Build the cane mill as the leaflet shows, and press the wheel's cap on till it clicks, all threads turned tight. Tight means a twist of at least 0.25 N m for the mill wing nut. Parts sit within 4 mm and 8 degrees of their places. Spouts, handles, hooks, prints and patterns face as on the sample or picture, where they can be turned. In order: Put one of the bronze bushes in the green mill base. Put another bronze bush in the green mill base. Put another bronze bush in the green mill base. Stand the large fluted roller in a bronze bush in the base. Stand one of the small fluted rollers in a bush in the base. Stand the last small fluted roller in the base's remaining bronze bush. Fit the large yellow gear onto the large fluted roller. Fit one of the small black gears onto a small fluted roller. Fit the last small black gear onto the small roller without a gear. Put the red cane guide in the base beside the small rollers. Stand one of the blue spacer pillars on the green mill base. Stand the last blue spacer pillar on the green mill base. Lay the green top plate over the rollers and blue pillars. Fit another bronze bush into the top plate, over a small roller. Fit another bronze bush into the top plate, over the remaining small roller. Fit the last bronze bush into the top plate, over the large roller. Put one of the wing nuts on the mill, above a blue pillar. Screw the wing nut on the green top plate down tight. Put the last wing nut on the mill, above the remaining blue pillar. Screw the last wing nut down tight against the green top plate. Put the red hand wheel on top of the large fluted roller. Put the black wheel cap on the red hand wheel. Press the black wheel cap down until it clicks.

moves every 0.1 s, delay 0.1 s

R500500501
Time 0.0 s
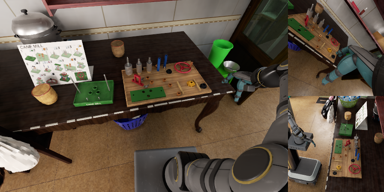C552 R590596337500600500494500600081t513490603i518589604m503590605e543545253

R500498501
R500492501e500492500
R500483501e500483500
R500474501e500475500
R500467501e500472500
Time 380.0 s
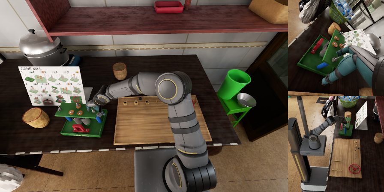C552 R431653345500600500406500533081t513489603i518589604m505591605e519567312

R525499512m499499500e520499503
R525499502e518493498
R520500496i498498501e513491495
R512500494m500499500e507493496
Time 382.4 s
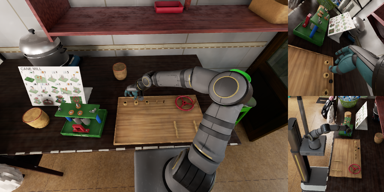C552 R486645368499600500413499550030t513526604i518582606m503555605e560563309

R566501522500508500500i500491499
R564501521500507500500
R554501518500506500500i500491500m500499500
R540501513500505499500i500489500
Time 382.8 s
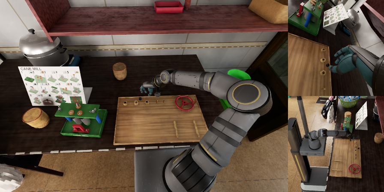C552 R504645375499600500417499556026t513525605i518573605m503554605e569566305

R524501508i500487500
Ri500488500
R504500501i500490500
Rt501516495i500492498m500495498
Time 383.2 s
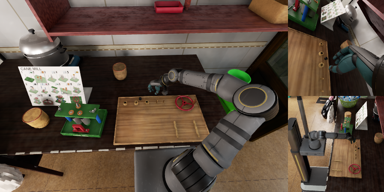C552 R513646377500600500419500559018t513525605i518559605m503554605e574568303

Rt500499500i500498500m501500500
Ri500498500m500501500
Rt499492502i500499501
hold
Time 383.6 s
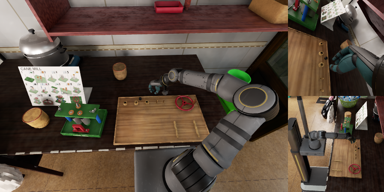C552 R513646377500600500419500559015t513526604i518555605m504553605e574568303

hold
R499500501
hold
hold
R500500500
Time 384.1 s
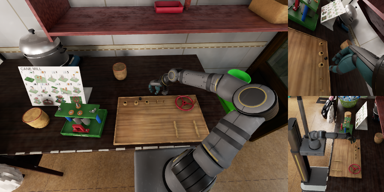C552 R512646377500600500419500559016t513525605i518554605m503554605e574568303

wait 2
B500501500
B499504500
B498510500
B496517500
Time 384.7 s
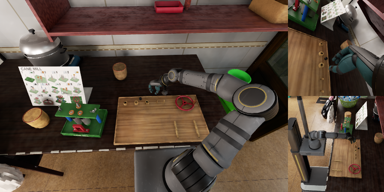C552 R512646377500600500419500559016t513525605i518554605m503554605e573568303

B494524500
B493531500
B492537500
B491542500
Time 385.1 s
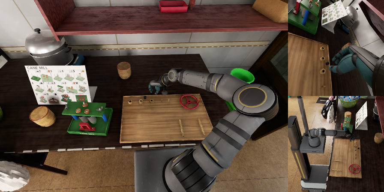C552 R514650374500600500419500559016t513525605i518554605m503554605e577572300

B489547500
B488553499
B487558499
B486562500
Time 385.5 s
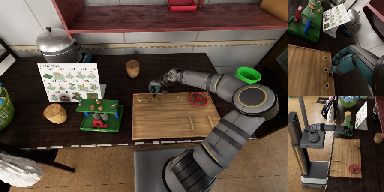C552 R512652374500600500420500559016t513525605i518554605m503554605e575575300

B485565500
B484568500
B484571500
B483573500
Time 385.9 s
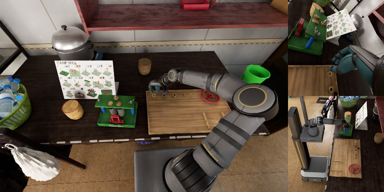C552 R510649373500600500420500559016t513525605i518554605m503554605e575572300

B483574499
B483574499
B483575500
B483574500
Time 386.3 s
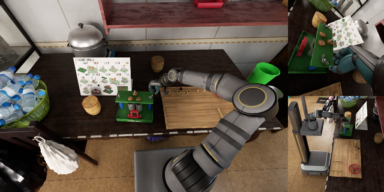C552 R509648373500600500419500559016t513525605i518554605m503554605e574570300

B484573500
B484571500
B484569500
B485566499
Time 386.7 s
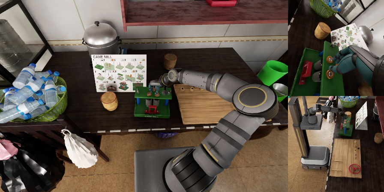C552 R512650372500600500419500559016t513525605i518554605m503554605e577572299

B486563499
B487559500
B488554500
B489548500
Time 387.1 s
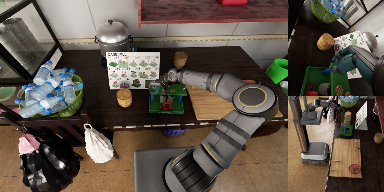C552 R510650371500600500420500560016t513525605i518554605m503554605e571572296

B490543500
B491538500
B493532500
B494525500
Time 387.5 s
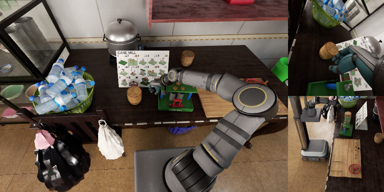C552 R515649374500600500420500560016t513525605i518554605m503554605e577571300

B496518500
B497512500
hold
hold
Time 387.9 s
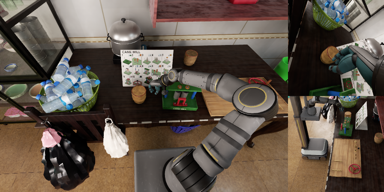C552 R511652375500600500420500560016t513525605i518554605m503554605e572574301

hold
hold
hold
R506500502500501500500
R515500504500502500500
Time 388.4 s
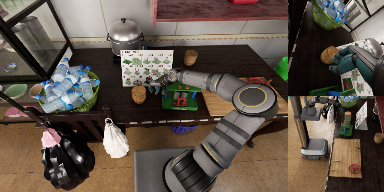C552 R512652375500600500420500560016t513525605i518554605m503554605e572574301

R530500508500503500500
R543500511500505500500
R553501514500506500500
R559501515500507500500
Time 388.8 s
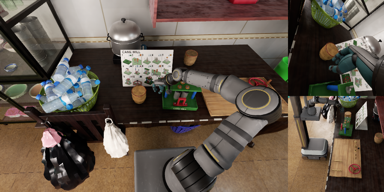C552 R522652378500600500422500563016t513525605i518554605m503554605e577576298

R562501516500507500500
R563501516500507500500
R564501517500507500500
R564501517500507499500
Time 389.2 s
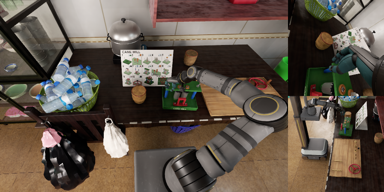C552 R542652383500600500428500569016t513525605i518553605m503554605e583582295

R563501517500508499500
R563501517500508499500e510520502
R563501517500508500500
R562502517500507500500
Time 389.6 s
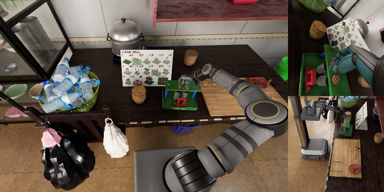C552 R560652388500600500433500574016t513525605i518553605m503554605e585586295

R559502517500507500500
R553502515500506499500
R541502512500505499500
R528502508500504499500
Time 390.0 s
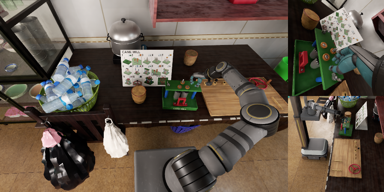C552 R582653394500600500440500580016t513525605i518553605m503554605e586595300

R515501504
hold
hold
hold
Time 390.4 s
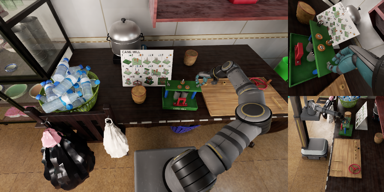C552 R588654396500600500442500581016t513525605i518553605m503554605e586597301

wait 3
R500501501
R500503501500502500500
R500506502500503501500
R500507502500504501500
